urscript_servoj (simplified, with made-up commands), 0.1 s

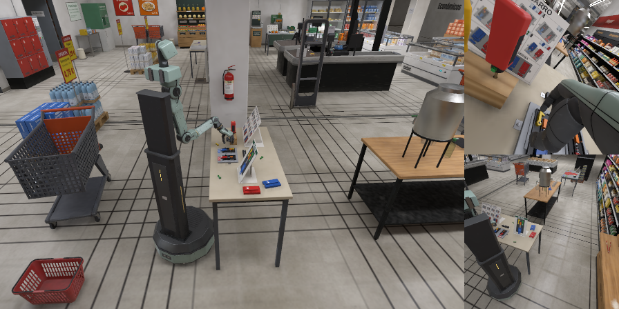R joints 18 3 99 -29 -79 53, 522 -234 939, 1 0 -100, 32 -95 0, 33, tips 19 20 149, 20 92 150, 7 53 90, -13 48 80. Torso joints 823. Base. Camera -1421 -1208 2133, 77 37 -52, 43 -90 0
servoj([0.3122, 0.0567, 1.7254, -0.5126, -1.3828, 0.9319])
rq_move(182)
set_thumb([0.019, 0.020, 0.149])
set_index([0.020, 0.092, 0.150])
set_middle([0.007, 0.053, 0.090])
set_ring([-0.013, 0.048, 0.080])
set_torso([0.823])
set_base([0.000, 0.000, 0.0000])

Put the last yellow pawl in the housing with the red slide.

servoj([0.1984, 0.0923, 1.6854, -0.5913, -1.5246, 1.1475])
rq_move(181)
set_index([0.019, 0.092, 0.150])
set_ring([-0.013, 0.048, 0.079])
set_base([0.000, 0.000, -0.0004])
